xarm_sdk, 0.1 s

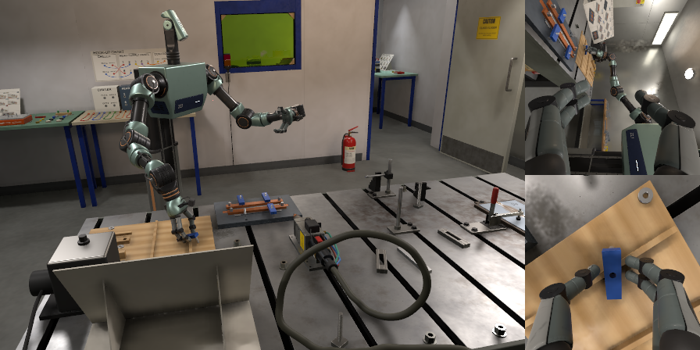R 550 -601 38, 33 5 -94, 15 -99 0, 35, tips 0 -27 145, 12 26 147, -12 26 147. L 546 143 295, -6 -100 -4, -7 -4 100, 64, tips 0 41 146, 12 -40 147, -12 -40 147. Base. Camera 1383 -1564 707, -45 83 -34, 88 47 -4
right.set_servo_cartesian([549.7, -601.1, 37.6, 180.0, -19.8, 8.7])
right.set_gripper_position(238)
right.move_thumb(0.0, -26.6, 145.0)
right.move_index(11.5, 25.8, 146.7)
right.move_middle(-11.5, 26.0, 146.7)
left.set_servo_cartesian([546.2, 143.0, 295.0, 92.3, -4.0, -3.8])
left.set_gripper_position(432)
left.move_thumb(0.0, 41.2, 145.7)
left.move_index(11.5, -39.9, 146.6)
left.move_middle(-11.5, -39.9, 146.6)
base.move(0.0, 0.0, 0.0)

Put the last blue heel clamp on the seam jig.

right.set_servo_cartesian([549.4, -600.9, 37.6, 180.0, -19.8, 8.7])
right.set_gripper_position(206)
right.move_thumb(0.0, -22.6, 146.0)
right.move_index(11.5, 20.8, 146.7)
right.move_middle(-11.5, 21.0, 146.7)
left.set_servo_cartesian([546.1, 143.0, 295.0, 92.3, -4.0, -3.8])
left.set_gripper_position(431)
left.move_thumb(0.0, 40.7, 145.3)
left.move_index(11.5, -39.7, 146.8)
left.move_middle(-11.5, -39.7, 146.8)
base.move(0.1, 0.2, 0.0)
